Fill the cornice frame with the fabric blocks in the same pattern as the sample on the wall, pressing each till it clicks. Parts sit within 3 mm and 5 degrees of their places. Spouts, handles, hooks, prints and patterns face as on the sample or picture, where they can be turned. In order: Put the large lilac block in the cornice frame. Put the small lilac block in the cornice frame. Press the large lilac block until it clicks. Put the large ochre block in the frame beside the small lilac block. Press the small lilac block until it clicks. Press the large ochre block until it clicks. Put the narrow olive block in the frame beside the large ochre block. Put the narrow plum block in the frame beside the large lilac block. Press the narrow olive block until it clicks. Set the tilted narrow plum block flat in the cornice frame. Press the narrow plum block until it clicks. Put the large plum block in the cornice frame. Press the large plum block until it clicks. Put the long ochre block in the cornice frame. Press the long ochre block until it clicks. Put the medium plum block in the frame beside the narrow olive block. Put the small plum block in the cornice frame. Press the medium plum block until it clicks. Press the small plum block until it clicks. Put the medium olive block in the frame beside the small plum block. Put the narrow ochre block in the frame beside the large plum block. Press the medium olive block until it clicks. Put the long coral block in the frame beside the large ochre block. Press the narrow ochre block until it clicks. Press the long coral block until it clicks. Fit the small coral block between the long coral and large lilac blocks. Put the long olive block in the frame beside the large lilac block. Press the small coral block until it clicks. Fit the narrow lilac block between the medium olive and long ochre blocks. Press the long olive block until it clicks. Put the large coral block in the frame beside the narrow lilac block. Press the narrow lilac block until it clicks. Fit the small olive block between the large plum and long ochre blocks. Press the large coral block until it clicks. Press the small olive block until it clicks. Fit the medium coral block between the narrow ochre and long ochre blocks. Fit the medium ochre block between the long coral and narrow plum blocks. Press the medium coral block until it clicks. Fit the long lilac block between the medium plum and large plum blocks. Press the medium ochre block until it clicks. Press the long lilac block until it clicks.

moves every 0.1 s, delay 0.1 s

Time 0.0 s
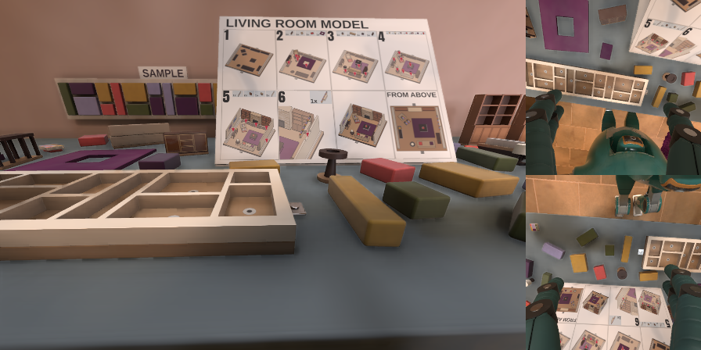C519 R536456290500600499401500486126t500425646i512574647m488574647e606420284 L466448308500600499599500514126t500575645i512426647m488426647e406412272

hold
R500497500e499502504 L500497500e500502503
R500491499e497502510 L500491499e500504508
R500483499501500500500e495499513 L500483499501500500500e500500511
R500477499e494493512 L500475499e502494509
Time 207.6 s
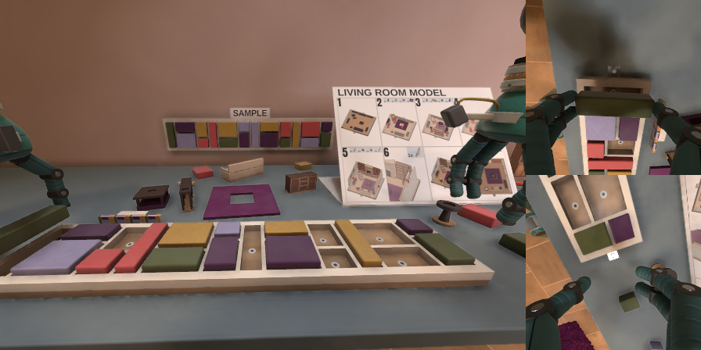C519 R585530311499600501528499596057t500462645i512537647m488536647e628443259 L412538308500600500499500600095t500558646i512446647m488446647e375452249

R565500504500503499500 L500500500
R564500505500503499500
R564500505499504499500
R564501504499504499500
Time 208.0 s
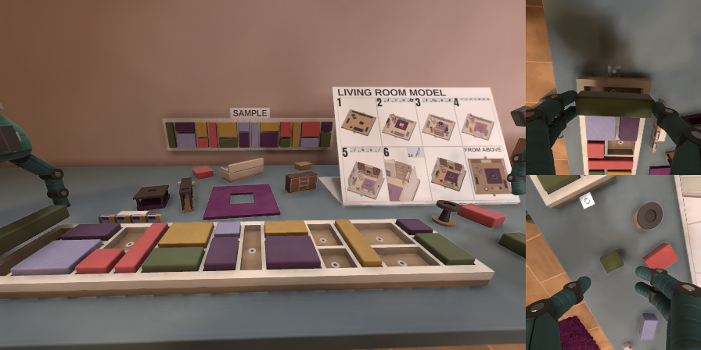C519 R613530312499600501533499594057t500462645i512537647m488536647e634446246 L412538308500600500499500600095t500558646i512446647m488446647e375452249

R564501504500503500500
R564500504500503500500
R564500504500503499500
R562501504500503499500
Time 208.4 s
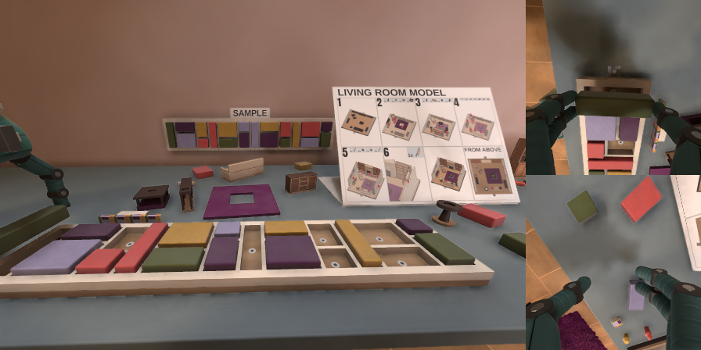C519 R641530314499600501538500592057t500462645i512537647m488536647e635447243 L412538308500600500499500600095t500558646i512446647m488446647e375452249

R555506504500503499500
R545511503500503499500
R529517502500502499500
R516519501500501499500
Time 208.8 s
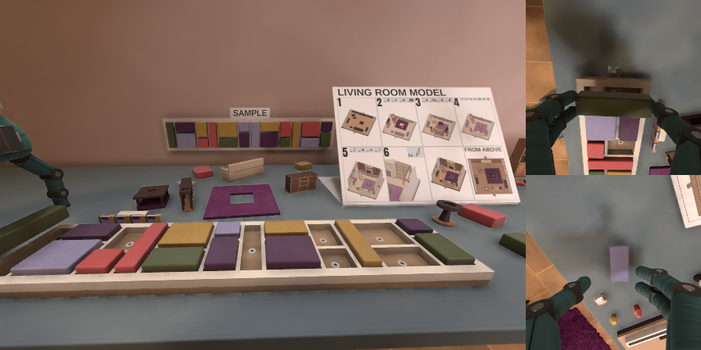C519 R662533315499600501542500591057t500462645i512537647m488536647e633449251 L412538307500600500499500600095t500558646i512446647m488446647e375452249

R507513500500501499500
R502505500
hold
hold
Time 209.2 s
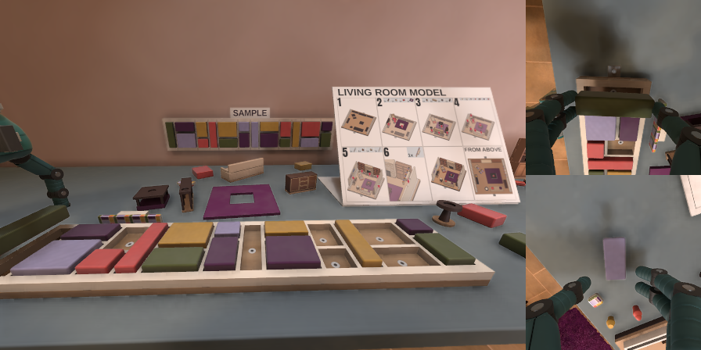C519 R665538315500600501543500590057t500462645i512537647m488536647e632452255 L412538308500600500499500600095t500558646i512446647m488446647e375452249

R493511506t500504500i500496500m500496500 L501504499500499500500
R487522510499500500500t500505500i500495500m500495500e493506516 L501509499
R490524508t500505500i500495500m500495500e493507517 L501514500
R497518504t500505500i500495500m500495500 L500515500
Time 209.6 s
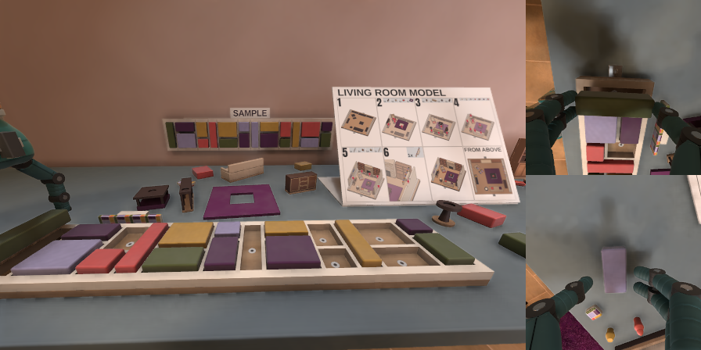C519 R662544318500600500543500590051t500465646i512533647m488533647e631453258 L412540307500600500498500600095t500558646i512446647m488446647e375453249

R500511500t500505500i500495500m500495500 L500514499
R500504499t500505500i500495500m500495500 L500512500
R500502500t500505500i500495500m500495500 L500508500
R500501500t500505500i500495500m500495500
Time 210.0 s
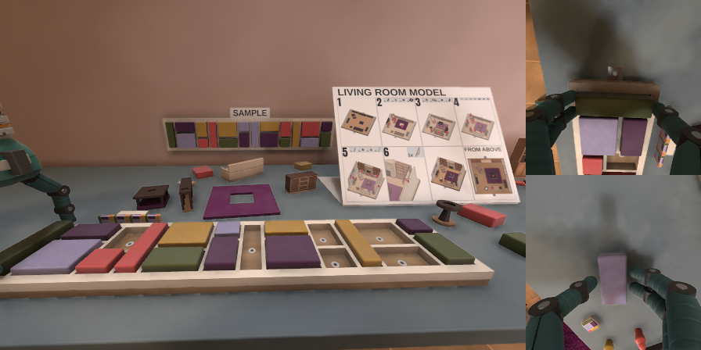C519 R661548318500600500543500590040t500471646i512528647m488528647e630455261 L412546307500600500498500600095t500558646i512446647m488446647e375455251

Rt500505500i500495500m500495500
Rt500505500i500495500m500495500
Rt500501500i500499500m500499500 Lt500488501i500510501m500510501
Rt500507498i500495499m500496499 Lt500496500i500503500m500503500
Rt500512496i500491497m500491497 L500501500t500501500i500499500m500499500
Rt500516494i500488496m500488496 L500500500t500502500i500498500m500498500
L500498500t500503500i500497500m500497500
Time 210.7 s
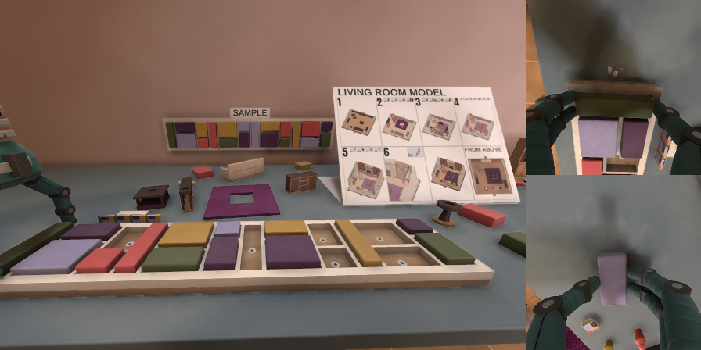C519 R661548318500600500543500590031t500475646i512524647m488524647e630455261 L412546307500600500498500600097t500559645i512445646m488445647e375456251

Rt500516495i500488497m500488497 L500491500t500504500i500496500m500496500
L500485501t500503500i500495500m500495500
L500489501t500501500
Lt500499500
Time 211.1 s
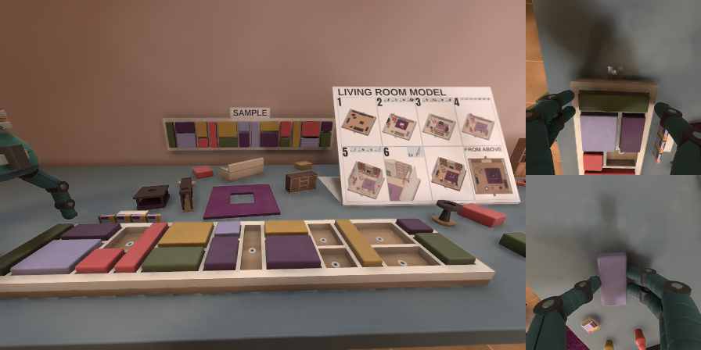C519 R661548318500600500543500590030t500476645i512524647m488523647e630455261 L412543307500600500498500600105t500564645i512441647m488441647e375454250

hold
hold
R500493500 Lt500494500i500504500m500504500
R500485500 L500501500t500487500i500512500m500512500
R500477500 L500502500i500512500
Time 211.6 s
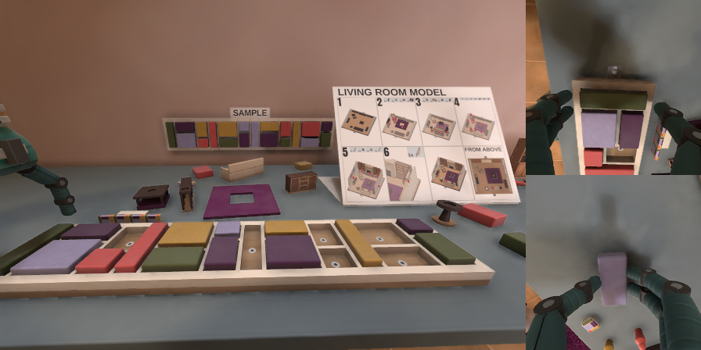C519 R661547318500600500543500590030t500476645i512524647m488524647e630454260 L412542308500600500498500600105t500562645i512440647m488440647e375454250

R500473501 Lt500492500i500512500m500512500
R500476500 L500502500t500496500i500505500m500505500
R500482500 L500503500t500496500i500505500m500505500
R500490500 L500507499t500500501i500501500m500501500
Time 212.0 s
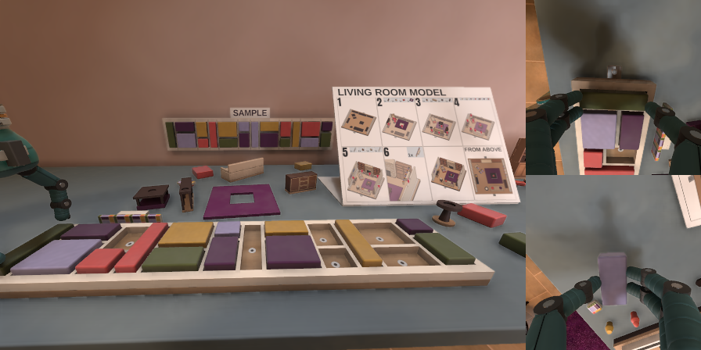C519 R662537318500600500543500590030t500476645i512524647m488524647e631451256 L412542308500600500498500600080t500550645i512453647m488453647e375454250

L500510500t500501500i500505500m500505500
L500511500t500499500i500501500m500502500
L500514500i500503500m500503500
L500514500t500491499i500508500m500508500
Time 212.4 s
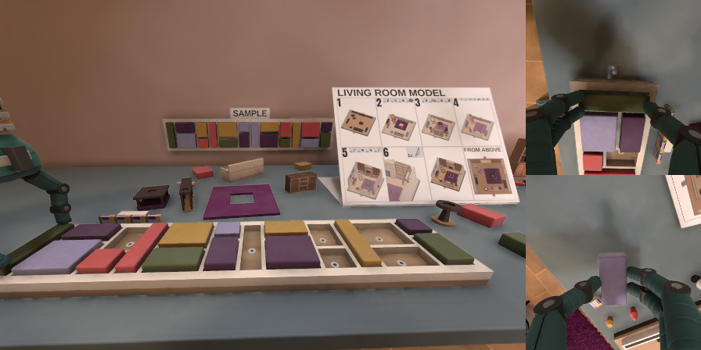C519 R661535318500600500543500590030t500476645i512524647m488524647e631450256 L412544308500600500498500600077t500549646i512455646m488454646e375455251

L500514499501499500500t500485499i500514500m500513500
L500513499t500483499i500515500m500515500e500501501
Lt500488500i500512501m500512501
Lt500494500i500507501m500507501
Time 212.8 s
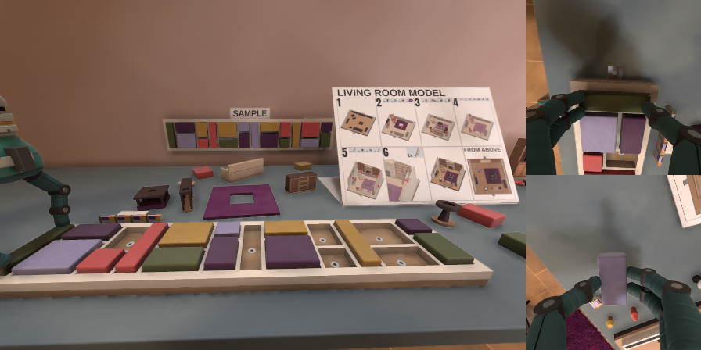C519 R661535318500600500543500590030t500476645i512524647m488524647e631450256 L412544308500600498498502600072t500545645i512456645m488456645e376455252

Lt500496500i500505501m500505501
Lt500497500
R499498502 Lt500498500i500503501m500503501
Lt500499500
Lt500499500i500502501m500502501
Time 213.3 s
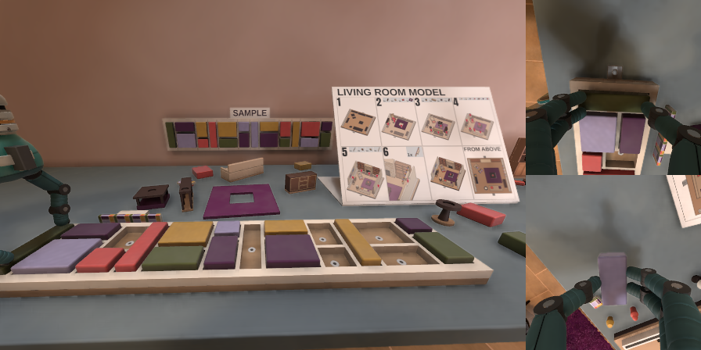C519 R661534319500600500543500590030t500476645i512524647m488524647e631450256 L412544308500600498497502600070t500545645i512458645m488457645e376454252

R499499502 Lt500501500
hold
Lt500499500i500499502m500500502
R493496501500499499500 L500504499502501500500t500499500m500499502
R481489500500497500500 L500488500501504500500t500501501i500497502m500497502
R466486499500494500500 L500476500502506500500t500503500i500495501m500495501
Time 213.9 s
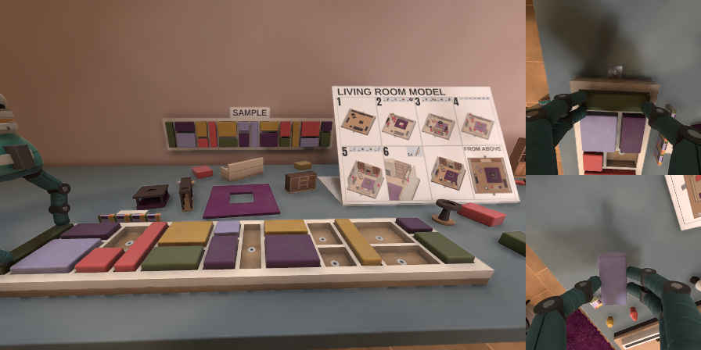C519 R659533319500600499542500591030t500476645i512524647m488524647e631449255 L412543308500600497499503600071t500545645i512458646m488457646e376454252

R452490497500491500500 L499470500503507500500t500504500i500496500m500496500
R444497495500489500500 L499476499502506500500i500497500
R441500496500489501500 L500482500501505500500
R440500497500489501500 L500488500500503500500
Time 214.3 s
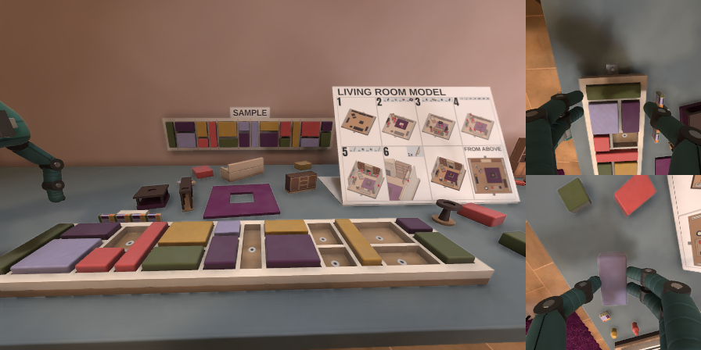C519 R639529317501600500529500596030t500476645i512524647m488524647e634447248 L412532308500600500508500600079t500549645i512453647m488453647e375450248

R439501497500489501500
R440501496500489501500
R440501496500489501500
R440501496499489500500e492495518
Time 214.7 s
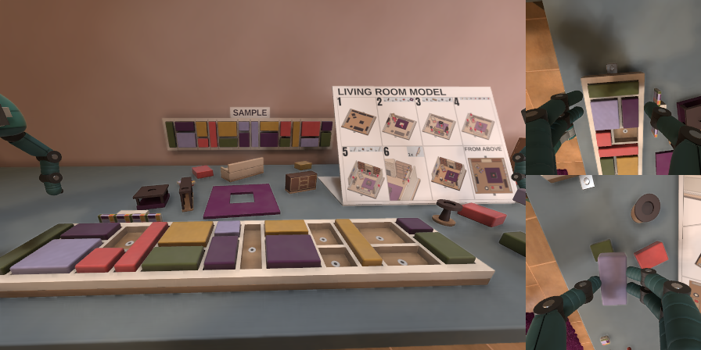C519 R613529316500600501513499599030t500476645i512524647m488524647e633446248 L412530308500600500510500599079t500549645i512453647m488453647e374449247

R440501496499489500500e489494523
R440500497500489501500
R440501495500489501500
R441500496500489501500
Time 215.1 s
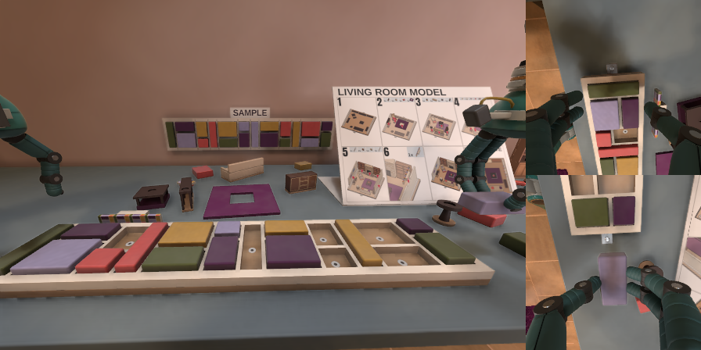C519 R590529314501600500499500600030t500476645i512524647m488524647e629445257 L412530308500600500510500599079t500549645i512453647m488453647e375449247

R441500496500489500500e477496534
R446500496499490500500e474494533
R453500497500491501500t500515495i500487496m500487496
R462501497500493501500
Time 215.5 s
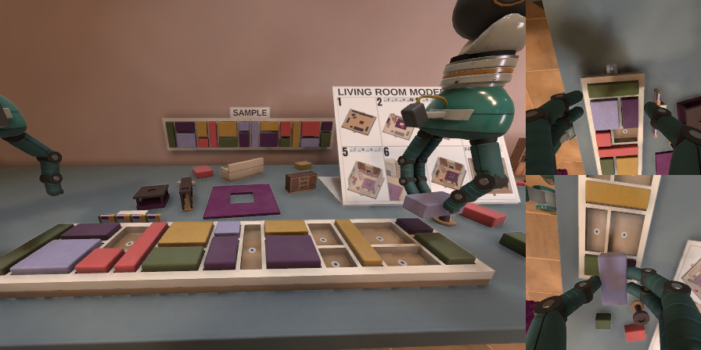C519 R563529313501600500481500598030t500476645i512524647m488524647e620442271 L412530308500600500510500599079t500549645i512453647m488453647e375449247

R470500498500495501500
R481500499500496500500
R492501499
hold
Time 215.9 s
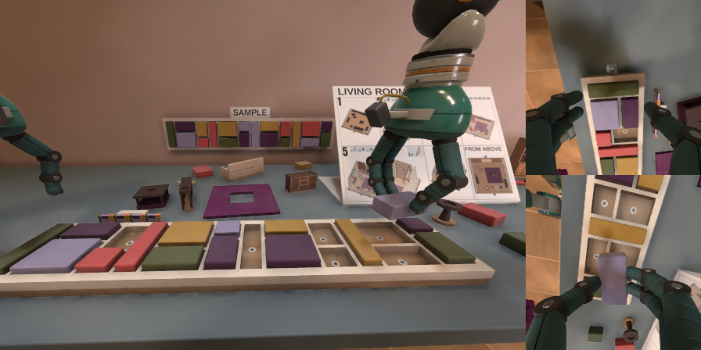C519 R551529312501600500474500596030t500476645i512523647m488523647e612442279 L412530308500600500510500599079t500549645i512453647m488453647e375449247

R501500500
hold
B501501497
B505502487
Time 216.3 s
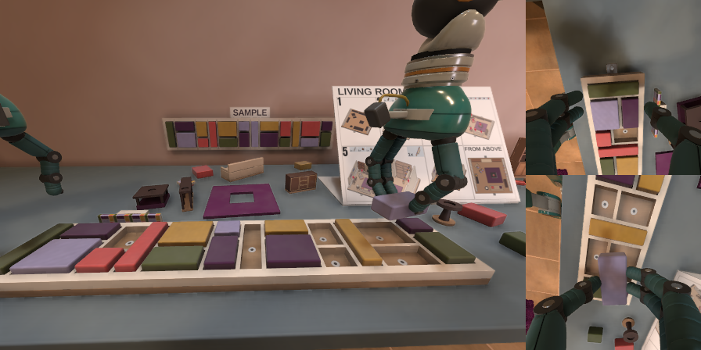C519 R552529312501600501474500596030t500476645i512523647m488523647e612442280 L412530308500600500510500599079t500549645i512453647m488453647e374449247

B511503472
L500501502 B517505457
B522507446
B526508437
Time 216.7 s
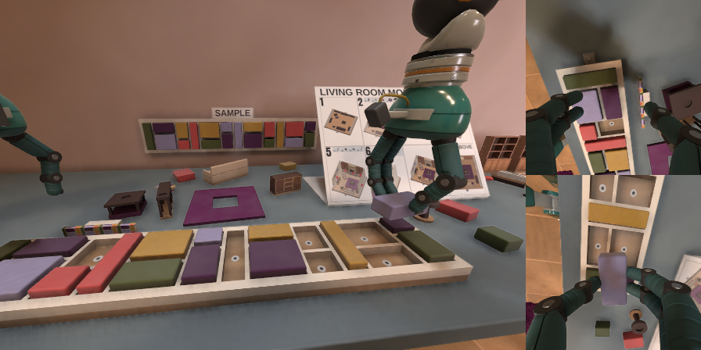C519 R552529312501600501474500596030t500476645i512523647m488523647e611442281 L412530308500600500510500599079t500549645i512453647m488453647e374449244

B528508431
B529508427
B529508427
B528508431
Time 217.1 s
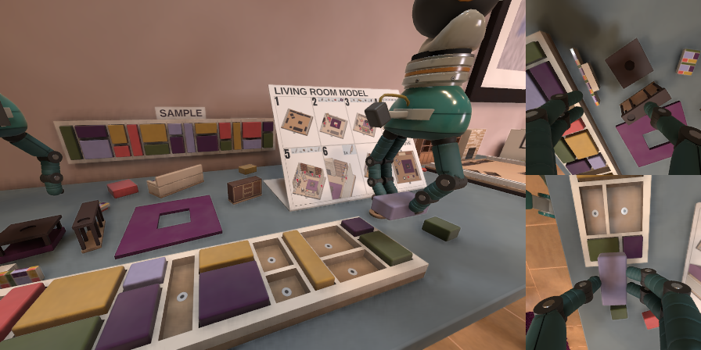C519 R552529312501600501474500596030t500476645i512523647m488523647e611442281 L412530308500600500510500599079t500549645i512453647m488453647e374449242

B525507437
B521506446
B517505457
B511504472
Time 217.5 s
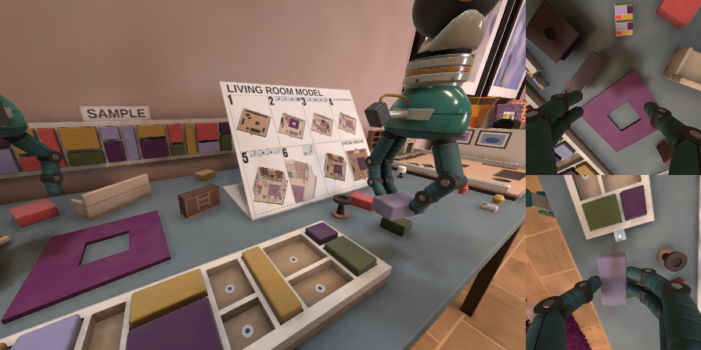C520 R552529312501600500474500596030t500476645i512523647m488523647e611442280 L412530308500600500510500599079t500549645i512453647m488453647e374449244

B505502486
hold
hold
hold
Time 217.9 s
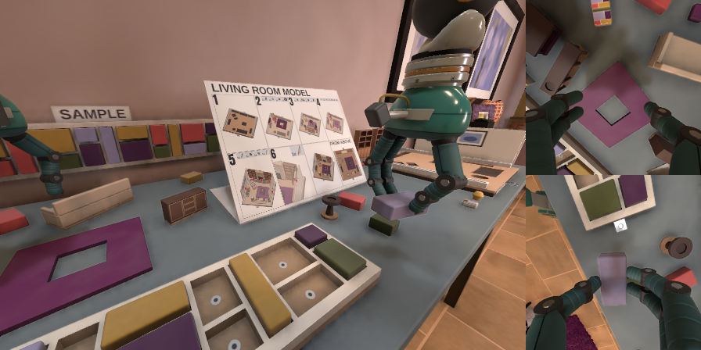C519 R552529312501600500474500596030t500476645i512523647m488523647e612442280 L412530308500600500510500599079t500549645i512453647m488453647e375449248

hold
R486500493500497500500 L487501507500503500500
R472500484500494500500 L473500515500506500500
R460500478500492500500 L461501521500509500500
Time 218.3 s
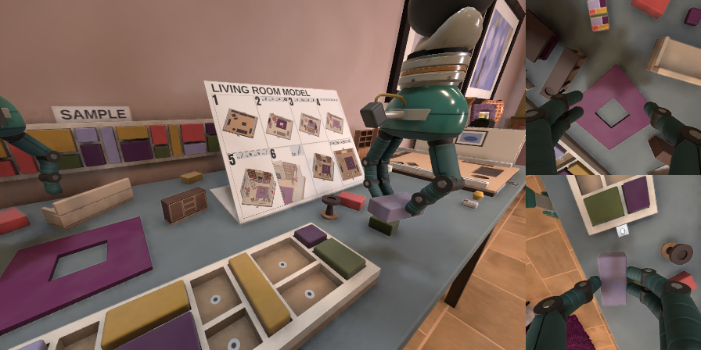C519 R548529310501600501471500596030t500476645i512523647m488523647e611442280 L409530310500600500513500599079t500549645i512453647m488453647e374449247

R453501475500491500500e467496523 L455501524500510500500
R450501473500491501500e460497524 L452501525500511501500
R452502474499491500500e458498523 L451501526500511501500
R458505477499492500500e459501520 L452501526501511501500
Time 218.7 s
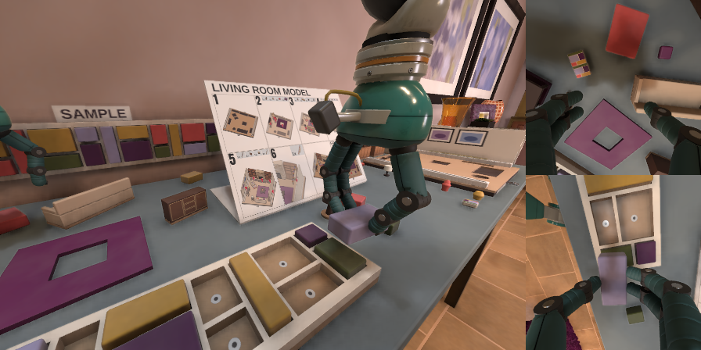C519 R528529299501600501459500591030t500476645i512523647m488523647e597441290 L390530320500600499528501596079t500549645i512453647m488453647e375452249

R466509481499493501500e465503515 L454505525501511500500
R477513487500494501500e475507511 L461508522501510500500
R487516493500495501500 L470512516500508501500
R495512497 L481518510500506501500
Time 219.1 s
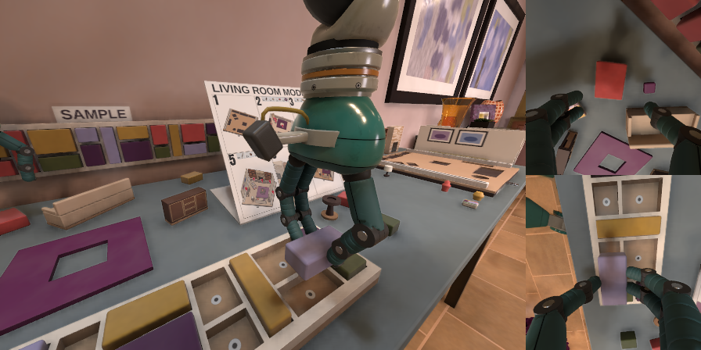C519 R515534292501600500449500586030t500476645i512523647m488523647e582442297 L372533330501600500542500591079t500549645i512453647m488453647e379458257

R498503500 L489517506501505501500
L495511502
L498504501
hold
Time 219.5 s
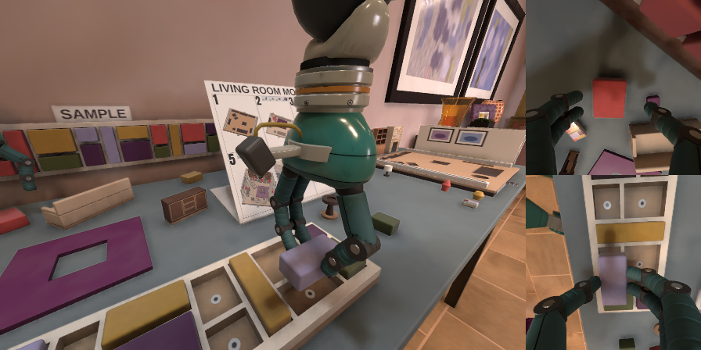C519 R514536292500600500448500586030t500476645i512523647m488523647e580444298 L367538332500600500547500588079t500549645i512453647m488453647e382464261

hold
hold
hold
R501500499
R501501498
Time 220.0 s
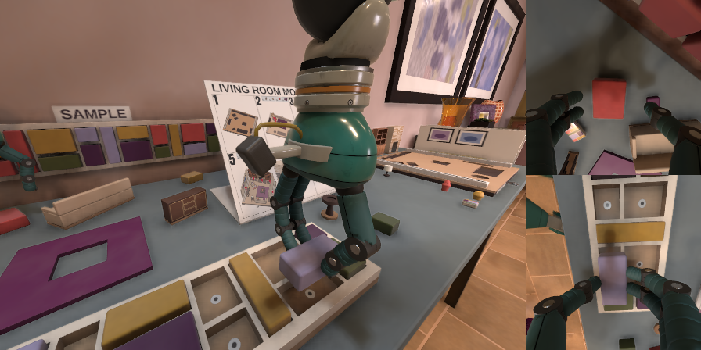C519 R514536292500600500448500586030t500476645i512523647m488523647e580444298 L367539332500600500547500588079t500549645i512453647m488453647e382464261

hold
hold
hold
R499503498500500499500 L504511494t500494500i500505500m500505500
R498507496 L507522488500499500500
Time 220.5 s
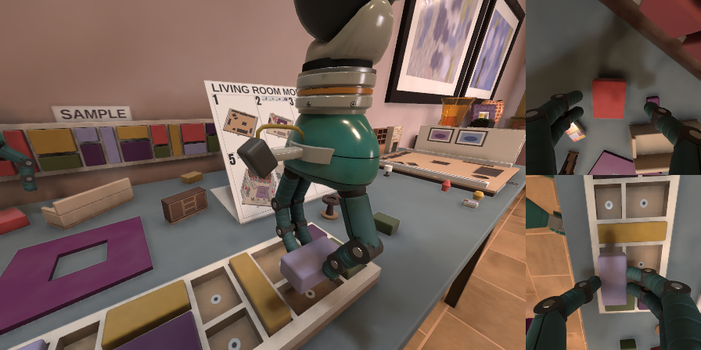C519 R514536291500600500448500586030t500476645i512523647m488523647e580444298 L367539332500600500547500588079t500549645i512453647m488453647e382464261

R499511497 L504525491m500505500
R500513499 L501519497t500496500i500505500m500505500
R500515500 L501512500t500496500i500505500m500505500
R500513500 Lt500496500i500505500m500505500
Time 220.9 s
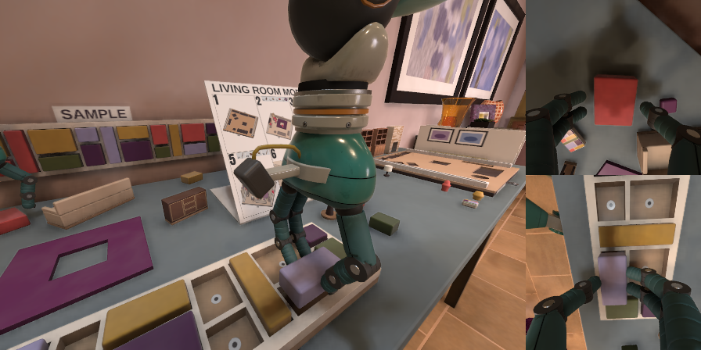C519 R514540290501600500448500586030t500476645i512523647m488523647e579447300 L369548329500600500546500589068t500543645i512458647m488458647e380467259

R500507500 L500501500t500495500i500505500m500505500
R500502500 Lt500495500i500505500m500505500
Lt500495500i500505500m500505500
Lt500495500i500505500m500505500
